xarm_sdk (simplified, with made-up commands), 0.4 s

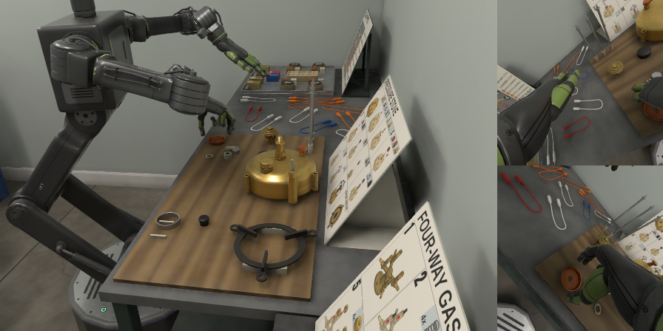R 366 9 53, 0 0 -100, 99 14 0, 72, tips 15 3 125, 24 90 125, 6 90 125, -10 40 66, -21 39 59. L 440 140 185, -5 1 -100, -98 19 5, 29, tips 55 -104 74, 27 -143 97, 5 -153 102, -17 -145 97, -40 -123 85. Base. Camera 492 -1297 601, -2 89 -46, 100 -1 -5
right.set_servo_cartesian([365.7, 8.8, 53.2, 179.9, -0.1, 97.9])
right.set_gripper_position(633)
right.move_thumb(14.8, 3.5, 124.6)
right.move_index(24.1, 89.8, 125.3)
right.move_middle(6.3, 90.1, 125.1)
right.move_ring(-9.8, 40.3, 65.8)
right.move_little(-21.4, 38.6, 59.4)
left.set_servo_cartesian([440.0, 139.5, 184.5, 177.4, -0.1, -101.2])
left.set_gripper_position(261)
left.move_thumb(55.3, -103.8, 74.3)
left.move_index(26.6, -143.2, 97.1)
left.move_middle(4.7, -153.3, 101.6)
left.move_ring(-17.3, -144.7, 97.4)
left.move_little(-40.1, -122.6, 84.7)
base.move(0.0, 0.0, 0.0)

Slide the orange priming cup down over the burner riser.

right.set_servo_cartesian([364.6, 7.9, 37.0, 179.9, -0.1, 97.9])
right.set_gripper_position(631)
right.move_thumb(14.8, 3.3, 124.6)
right.move_index(24.1, 90.0, 125.2)
right.move_middle(6.3, 90.3, 125.0)
right.move_ring(-9.9, 40.3, 65.9)
right.move_little(-21.3, 38.6, 59.4)
left.set_gripper_position(257)
left.move_thumb(55.0, -104.2, 74.4)
left.move_index(26.7, -143.3, 97.2)
left.move_ring(-17.3, -145.0, 96.8)
left.move_little(-40.1, -122.6, 84.6)
base.move(0.0, -0.1, 0.0)
